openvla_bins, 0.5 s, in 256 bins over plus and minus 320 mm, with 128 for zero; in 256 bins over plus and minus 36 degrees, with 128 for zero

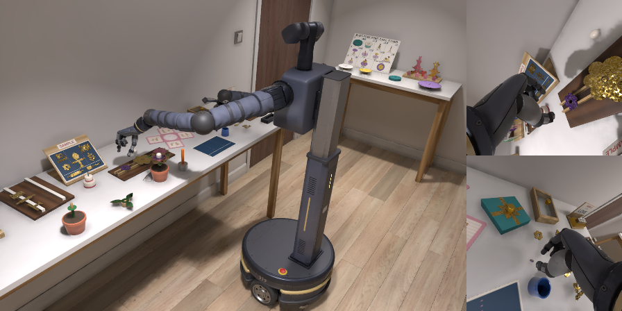R -93 -195 2276, -4 87 49, -22 -48 85, 8, tips 15 30 125, 15 63 126, 6 44 74, -10 40 66, -22 39 60. L -505 -18 1824, -31 95 8, 85 32 -43, 30, tips 15 -15 124, 15 -77 125, 6 -44 74, -10 -40 66, -21 -39 60. Base. Camera 1005, 4 -87 -49

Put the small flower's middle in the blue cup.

127 139 134 128 128 128 22 128 128 128 128 128 128 128 128 128 128 128 128 128 128 128 128 128 128 128 128 128 79 128 128 128 128 128 128 128 128 128 128 128 128 128 128 128 128 128 128
